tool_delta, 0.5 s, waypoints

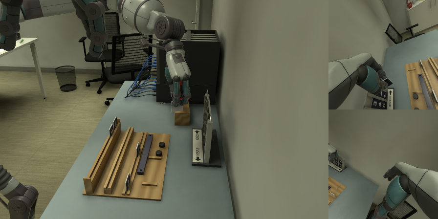R -171 94 397, 0 100 0, 100 0 -8, 119, tips 21 -14 152, 30 130 154, 6 130 155. L 44 400 817, 3 100 -2, -34 3 94, 0, tips 22 -48 153, 30 -68 155, 6 -68 155. Base. Camera 1433, 0 47 88, 100 0 0

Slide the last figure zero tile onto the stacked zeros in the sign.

R500500500t500500500i500500500m500500500 L421521486500498433500t501486495i499508497m501504497 B500500500
